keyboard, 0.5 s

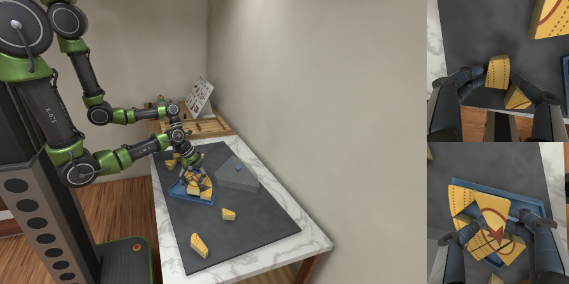R -69 632 717, 1 99 -14, -100 0 -9, 30, tips 0 -26 145, 12 24 146, -12 18 147. L -169 651 992, 0 100 0, 46 0 -89, 47, tips 0 32 145, 12 -33 146, -12 -32 146. Base. Camera 1585, 2 50 87, 100 -4 0

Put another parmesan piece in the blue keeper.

R> f11 x15 L> f2 z5 thumb 0 4 1 index 0 -2 0 middle 0 -2 0
